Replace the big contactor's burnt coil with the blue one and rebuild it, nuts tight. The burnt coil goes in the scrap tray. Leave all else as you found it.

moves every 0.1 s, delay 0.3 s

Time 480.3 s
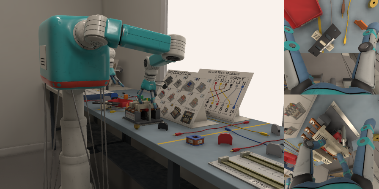C509 R509569620488597522412500452044t500472623i592500612m500529623r404500609e535499541 L451561693500600500596500472126t500589614i600500605m500411615r399500604e389483724

Lm500499498
Rm500500501 Lt500499500m500498497r498500498
Rt500509500m500491500 Lt500491500m500505497
Rt500513500m500488500 Lt500488500m500509497
R500500500t500513500m500487500 Lt500489500
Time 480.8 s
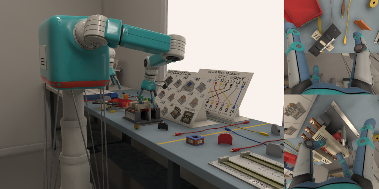C509 R509568620488597522412500452044t500471623i592500612m500529623r404500609e535499541 L451561693500600500596500472126t500572623i595500610m500431626r405500610e389483724

Rt500506498i504500497m500491497 Lt500491499m500508498
Rt500512493i501500499m500481490r502500502 Lt500494500m500511500
Rt500520487i498500501m500471481r505500504 Lt500495500m500512500
Rt500521487i495500504m500471481r507500505 Lt500495500m500512500
Rt500514492i495500504m500480488r506500505 Lt500493500m500512500
